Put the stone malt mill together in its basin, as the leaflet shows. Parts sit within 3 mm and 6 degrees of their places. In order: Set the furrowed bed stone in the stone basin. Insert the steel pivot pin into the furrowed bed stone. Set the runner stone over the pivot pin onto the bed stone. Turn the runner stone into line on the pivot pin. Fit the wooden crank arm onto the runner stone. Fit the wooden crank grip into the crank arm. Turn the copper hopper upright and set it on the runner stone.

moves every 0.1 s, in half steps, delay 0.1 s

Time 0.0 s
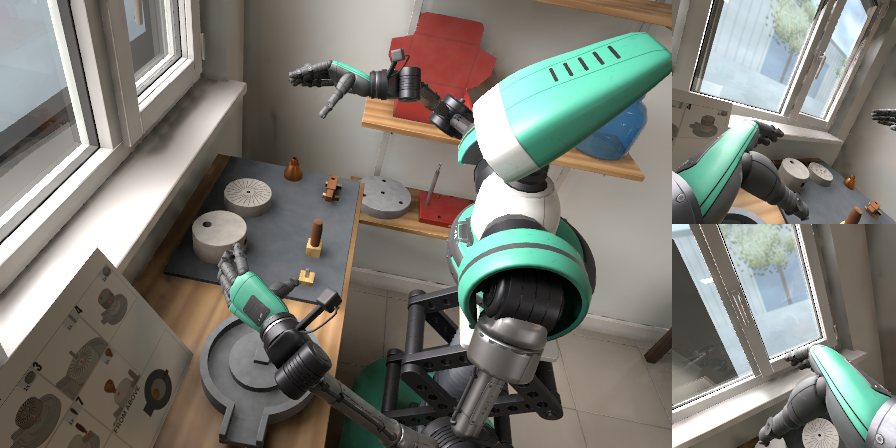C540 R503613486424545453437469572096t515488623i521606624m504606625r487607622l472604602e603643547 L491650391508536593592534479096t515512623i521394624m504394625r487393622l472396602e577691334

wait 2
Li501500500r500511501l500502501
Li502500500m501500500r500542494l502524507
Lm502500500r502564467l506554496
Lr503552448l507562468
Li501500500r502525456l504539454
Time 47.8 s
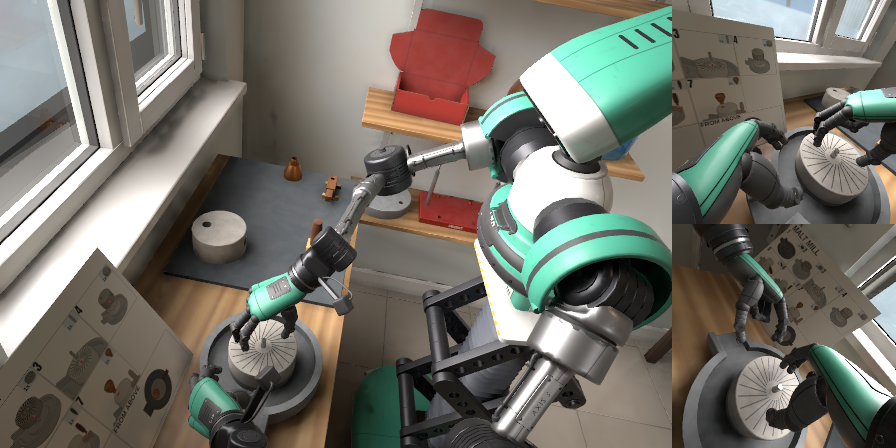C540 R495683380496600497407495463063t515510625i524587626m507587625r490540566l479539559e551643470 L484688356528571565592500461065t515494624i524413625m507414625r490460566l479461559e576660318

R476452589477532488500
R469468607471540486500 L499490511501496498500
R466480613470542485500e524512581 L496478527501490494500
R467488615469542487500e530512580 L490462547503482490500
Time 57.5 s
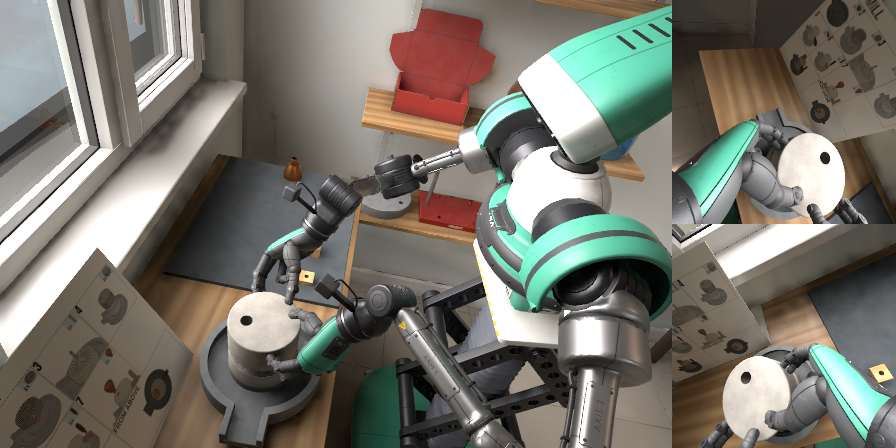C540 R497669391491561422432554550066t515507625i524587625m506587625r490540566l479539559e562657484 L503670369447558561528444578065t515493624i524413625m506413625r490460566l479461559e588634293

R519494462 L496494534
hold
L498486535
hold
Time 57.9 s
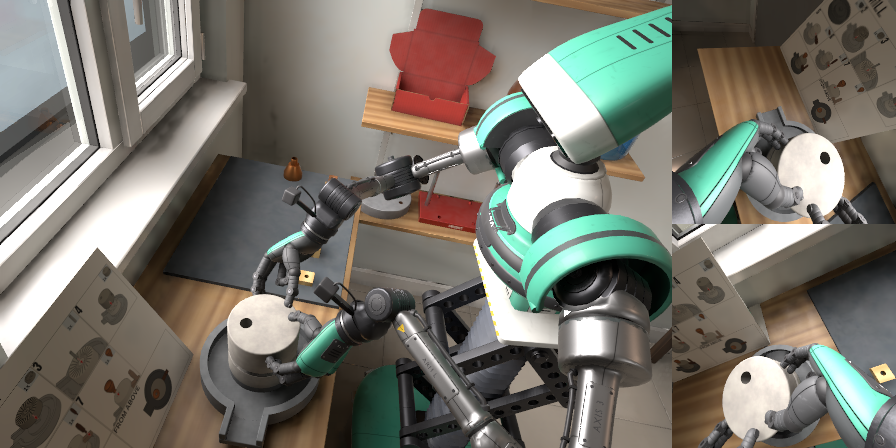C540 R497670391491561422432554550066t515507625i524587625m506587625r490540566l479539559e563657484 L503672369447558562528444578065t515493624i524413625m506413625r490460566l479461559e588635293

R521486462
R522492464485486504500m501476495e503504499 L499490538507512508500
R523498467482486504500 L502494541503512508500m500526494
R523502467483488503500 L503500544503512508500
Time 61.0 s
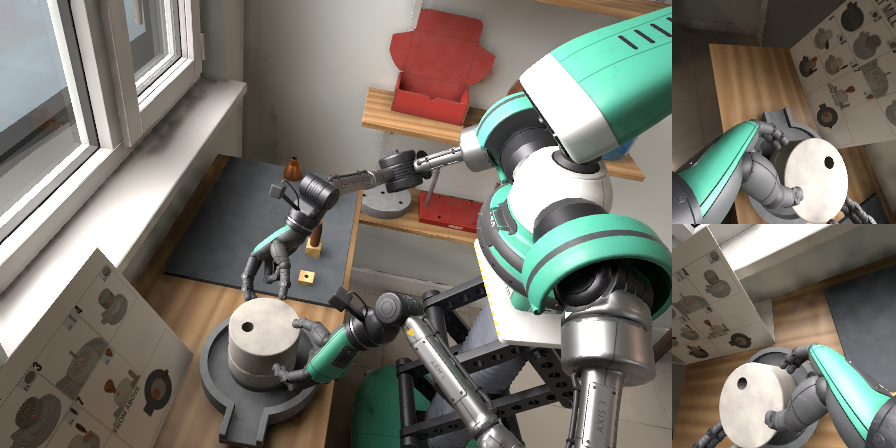C540 R493674397505554416424556532065t515506625i524586625m507587625r490540566l479539559e565657491 L506675368440556557524444580065t515494624i524414625m506413625r490460566l479461559e590637293

Le525564526
Le526570533
Le529574541
Le529574550
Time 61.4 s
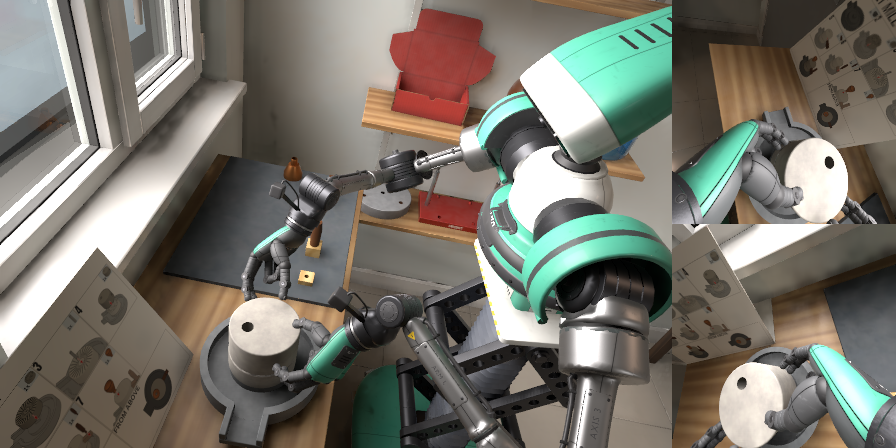C540 R493674397505554416424556532065t515506625i524586625m507587625r490540566l479539559e565657491 L506675368440556557524444579065t515494624i524414625m506413625r490460566l479461559e595650299

L500498500e530574557
Le530574566
Le528570574
L499500502499498502500e523558570
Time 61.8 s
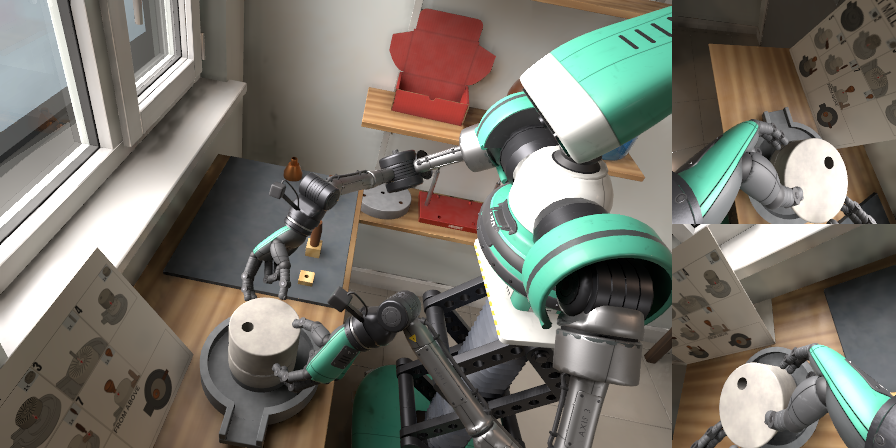C540 R493674397505554416424556532065t515506625i524586625m507587625r490540566l479539559e565657491 L506675368440556558524444579065t515494624i524414625m506413625r490460566l479461559e601665310

Le514534543
L500500500
hold
hold
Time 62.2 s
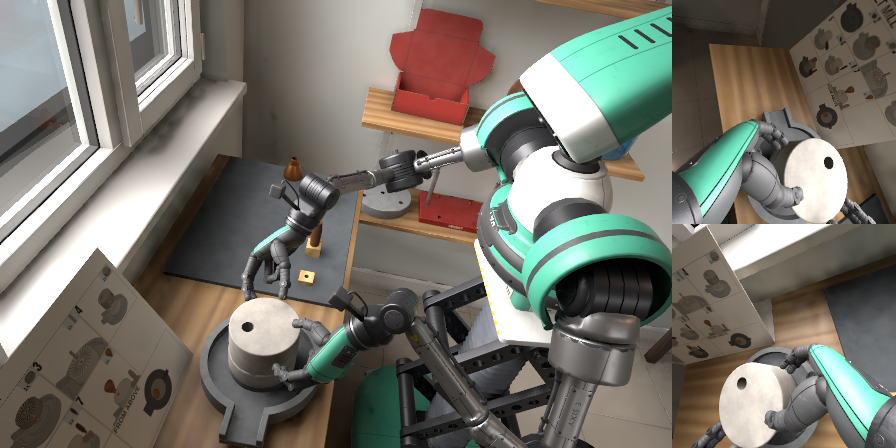C540 R493674397505554416424556532065t515506625i524586625m507587625r490540566l479539559e565657491 L506675368440556557524445580065t515494624i524414625m506413625r490460566l479461559e604672319

hold
R518500500500522500500 L489500490501524498500
R535500497501546498500 L477500479500548496500
R547500492499558497500e521528486 L470498471499560497500
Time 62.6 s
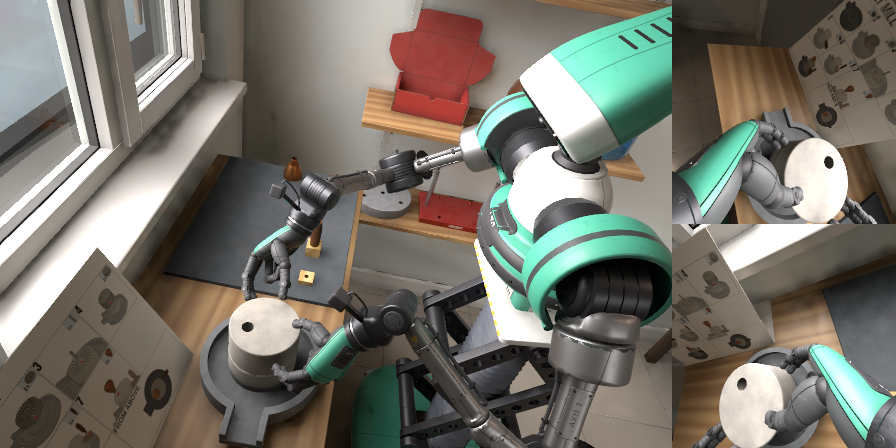C540 R494674397501555416425556536065t515506625i524587625m507587625r490540566l479539559e565658491 L505675367443556560528444578065t515494624i524414625m506413625r490460566l479461559e605671318

R545498487499560497500e514526471 L466496474501560498500
R541500485499560497500e510524453 L463496479501560498500
R538498481499560497500e506522438 L461496485501558498500
R538498479499560497500e504520426 L460496491501558498500
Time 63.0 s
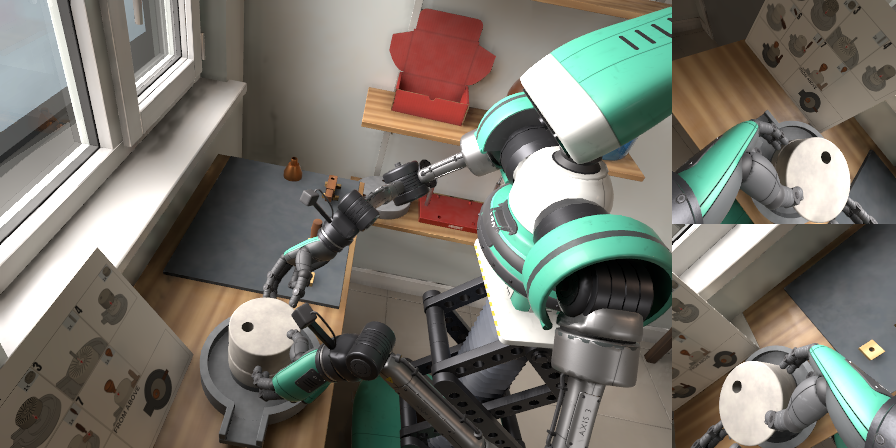C540 R501674395469555422447558562065t515506625i524587625m507587625r490540566l479539559e569663486 L500675363474557578556443560065t515494624i524414625m506413625r490460566l479461559e600664310

R536498473501556498500e500514420 L464498496501556498500
R519500471501538498500 L480498508500536500500
R501498471 L501498521500514500500
R495494475 L514500530
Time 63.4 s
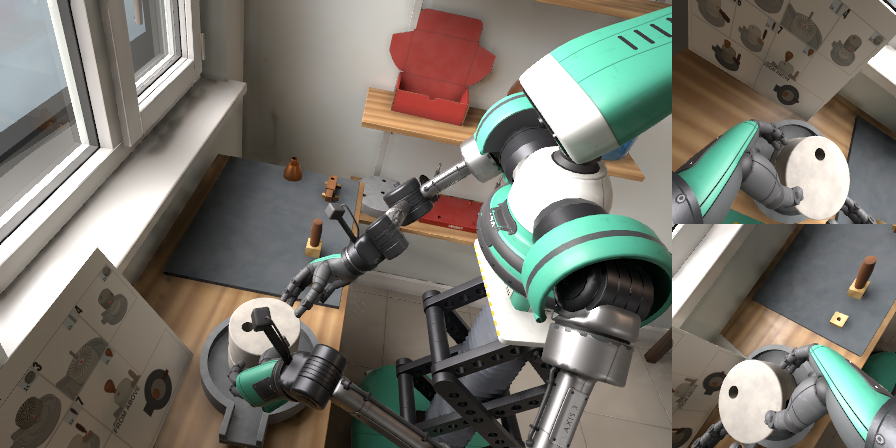C540 R506674391444556438474559577065t515506625i524587625m507587625r490540566l479539559e569666472 L494675363504557582573442536065t515494624i524414625m506413625r490460566l479461559e589660309

R497490479500496500500 L515498528500496500500
R493490492500478500500 L519498521500480500500
R483494503498460499500 L525500517503464499500i500504501
R475496510497448501500i501493501m500495501e493488564 L530502517503454499500i499506501m500506500
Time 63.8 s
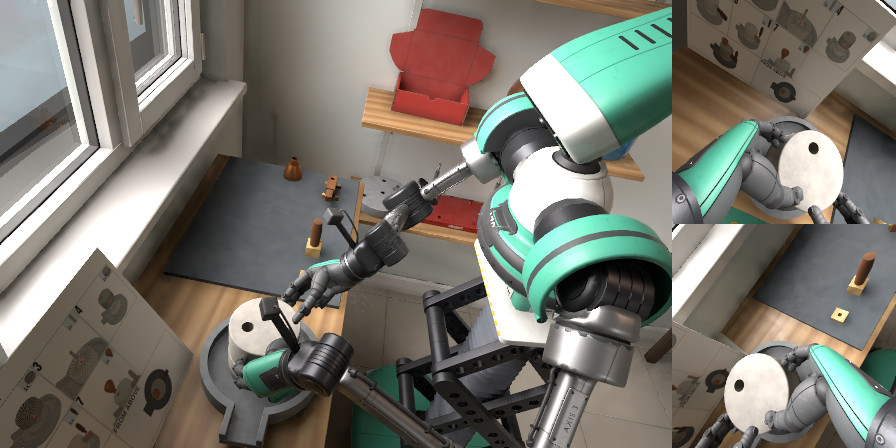C540 R506673387444557439474558577070t515506625i523592625m506591625r490540566l479539559e568665469 L496675366502557582572442539069t515494624i524409625m506409625r490460566l479461559e591661309

R474496512496444503500i502492501m501494501e492484565 L533502519503450499500i499509501m499508500
R474496507496444503500i502492501m501494501e494482557 L532500521504450497500i498511501m499510500
R474498503497444501500i502491500m501493500e493482546 L530500524504452497500i498512501m499512500
R474498498497444501500i502491500m500493500e489478535 L527500527505452498500i498513501m500512500
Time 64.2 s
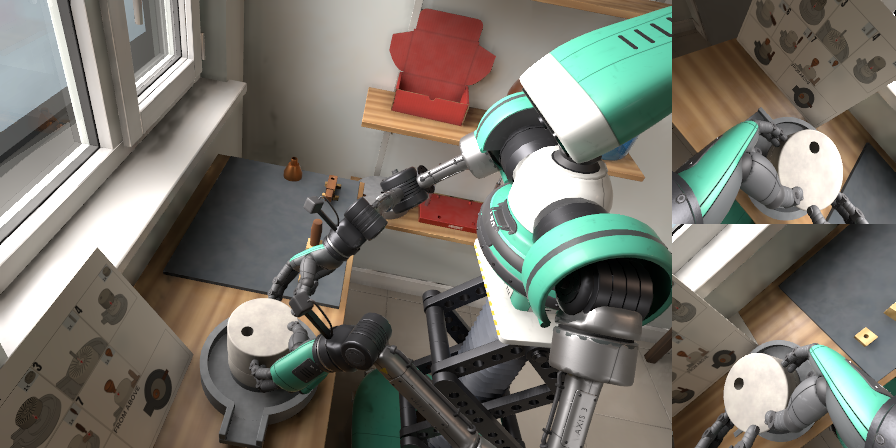C540 R502673391471557423448558563069t515506625i523590625m506590626r490540566l479539559e567663481 L501675368470558576552444564071t515494624i525407625m506407625r490460566l479461559e599664310

R473498496496444503500e485478526 L523500529504452500500i498514501m500512500
R475496492495442502500i502491501m500493500 L520500532504450500500i498514500
R474496489496442500500i502490501 L518498536504452500500i498515500m501512499
R476496486496444500500m501493500 L515498537504452500500
